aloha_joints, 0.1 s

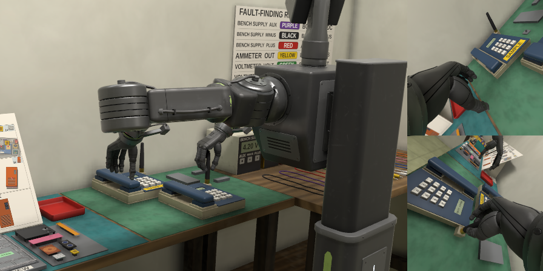R joints 90 41 -109 117 79 -35 4, 423 -24 82, 0 2 -100, 25 97 2, 16, tips 13 25 104, 20 54 106, 5 53 105, -8 34 55, -18 33 50. L joints 106 85 -121 134 52 -53 52, 425 289 118, 0 0 -100, -99 17 0, 60, tips 12 -3 105, 17 -75 105, 4 -76 106, -11 -76 102, -22 -76 91. Torso joints 697. Base. Camera -717 1119 526, 70 -68 -21, -69 -72 5
[1.858, 1.491, -2.104, 2.343, 0.905, -0.918, 0.907, 0.75, 0.012, -0.003, 0.105, 0.017, -0.075, 0.105, 0.004, -0.076, 0.106, -0.011, -0.076, 0.102, -0.022, -0.076, 0.091, 1.578, 0.713, -1.909, 2.045, 1.373, -0.602, 0.069, 0.20, 0.013, 0.025, 0.104, 0.020, 0.054, 0.106, 0.005, 0.053, 0.105, -0.008, 0.034, 0.055, -0.018, 0.033, 0.050, 0.697, 0.000, 0.000, 0.000]

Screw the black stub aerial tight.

[1.858, 1.491, -2.104, 2.343, 0.906, -0.918, 0.908, 0.75, 0.013, -0.003, 0.105, 0.017, -0.075, 0.105, 0.004, -0.076, 0.106, -0.011, -0.076, 0.102, -0.023, -0.077, 0.091, 1.578, 0.704, -1.906, 2.004, 1.531, -0.603, -0.151, 0.21, 0.013, 0.026, 0.105, 0.020, 0.053, 0.106, 0.005, 0.053, 0.105, -0.008, 0.034, 0.055, -0.017, 0.032, 0.049, 0.697, 0.000, 0.000, 0.000]
